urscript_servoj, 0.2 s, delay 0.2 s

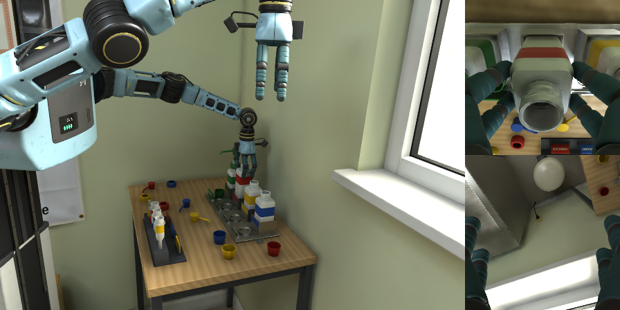R joints 123 -6 -130 16 -40 111 109, 577 -114 561, 0 0 -100, 0 100 0, 112, tips 19 -66 131, 19 66 131, -19 66 131, -19 -66 131. L joints 80 57 -104 53 -81 70 -71, 522 503 156, -1 0 -100, 41 -91 0, 50, tips 19 32 131, 19 -34 131, -19 -34 131, -19 33 131. Torso joints 832. Base. Camera 553 -787 642, -6 95 -31, 100 7 4
servoj([2.1509, -0.0964, -2.2756, 0.2820, -0.7044, 1.9401, 1.9024]) # right
rq_move(0) # right
set_thumb([0.019, -0.066, 0.131]) # right
set_index([0.019, 0.066, 0.131]) # right
set_middle([-0.019, 0.066, 0.131]) # right
set_ring([-0.019, -0.066, 0.131]) # right
servoj([1.3936, 0.9905, -1.8080, 0.9216, -1.4080, 1.2148, -1.2401]) # left
rq_move(141) # left
set_thumb([0.019, 0.032, 0.131]) # left
set_index([0.019, -0.034, 0.131]) # left
set_middle([-0.019, -0.034, 0.131]) # left
set_ring([-0.019, 0.033, 0.131]) # left
set_torso([0.832])
set_base([0.000, 0.000, 0.0000])

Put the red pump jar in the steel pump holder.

servoj([2.1561, -0.0905, -2.2745, 0.2963, -0.7032, 1.9355, 1.9072]) # right
servoj([1.3003, 0.9244, -1.7973, 0.8136, -1.3767, 1.1459, -1.2871]) # left
rq_move(175) # left
set_thumb([0.019, 0.018, 0.129]) # left
set_index([0.019, -0.012, 0.126]) # left
set_middle([-0.019, -0.012, 0.126]) # left
set_ring([-0.019, 0.013, 0.127]) # left
set_base([0.000, 0.000, 0.0001])
